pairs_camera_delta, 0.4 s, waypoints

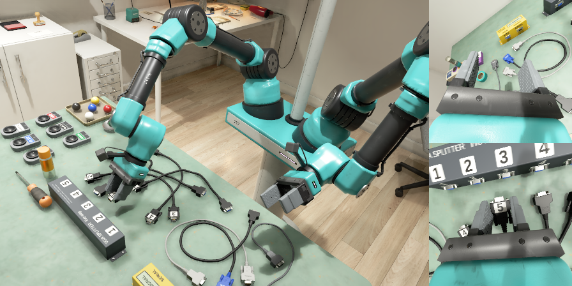R -276 137 960, -50 86 10, -71 -47 52, 33. L 149 141 820, -80 48 -37, -41 3 91, 70. Camera 765, 10 -80 -59

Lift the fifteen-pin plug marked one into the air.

R: position x=-41 y=-38 z=+31 rotation rx=-2.8 ry=+22.7 rz=+16.7 grip=-33 | L: position x=-91 y=-20 z=+56 rotation rx=+23.4 ry=+10.2 rz=+5.6 grip=-24
